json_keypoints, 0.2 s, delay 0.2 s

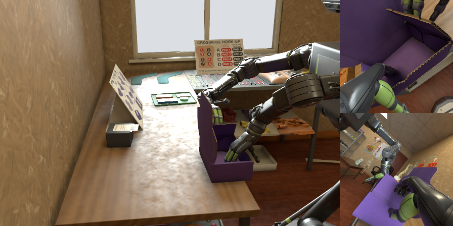R 484 -125 868, 0 70 -72, -2 72 70, 46, tips 15 16 124, 21 77 125, 4 77 125, -13 78 121, -28 80 109. L 420 49 789, -20 2 -98, -98 4 20, 96, tips 15 13 123, 21 -105 124, 4 -106 125, -13 -107 121, -28 -104 102. Base. Camera 802 1171 1447, -8 -93 -36, -100 9 -2
{"right": {"points": [484.2, -208.3, 954.0, 484.7, -148.2, 845.1, 483.3, -101.0, 890.9], "thumb": [15.1, 16.3, 124.2], "index": [21.4, 76.9, 125.3], "middle": [3.7, 77.3, 125.2], "ring": [-12.8, 77.9, 121.3], "little": [-27.6, 79.7, 109.3]}, "left": {"points": [443.9, 46.6, 906.7, 363.5, 51.2, 800.5, 477.1, 46.1, 777.6], "thumb": [15.2, 12.6, 122.8], "index": [21.2, -105.4, 124.3], "middle": [3.7, -106.4, 125.5], "ring": [-12.8, -106.6, 121.3], "little": [-28.2, -104.2, 102.3]}, "base": [0.0, 0.0, 0.000]}

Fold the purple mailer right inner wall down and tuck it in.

{"right": {"points": [492.0, -143.9, 951.3, 493.1, -129.8, 827.5, 492.2, -67.9, 852.5], "thumb": [15.2, 16.2, 124.2], "index": [21.2, 78.8, 125.8], "middle": [3.7, 77.7, 125.1], "ring": [-12.8, 77.7, 121.3], "little": [-27.6, 79.6, 108.8]}, "left": {"points": [444.6, 48.6, 896.9, 359.6, 53.3, 794.3, 472.1, 48.2, 766.5], "thumb": [14.4, 12.8, 123.2], "index": [21.1, -104.7, 124.9], "middle": [4.7, -105.4, 127.5], "ring": [-13.5, -106.5, 121.3], "little": [-27.6, -103.6, 102.7]}}
